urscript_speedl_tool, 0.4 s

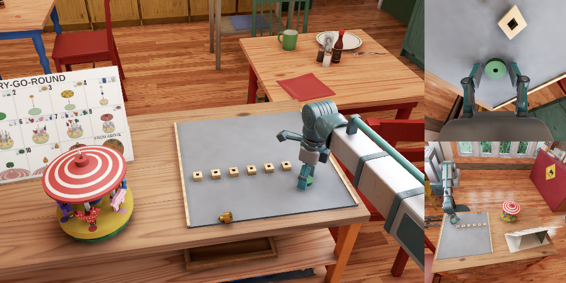R 269 776 781, 0 100 0, 52 0 85, 53. Base. Camera 1649, -1 63 78, 100 1 0

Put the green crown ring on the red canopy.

speedl(in_tool([0.000, 0.000, 0.000, 0.00, 0.00, 0.00]), a=5)
rq_move(177)
set_base([0.000, 0.000, 0.000])
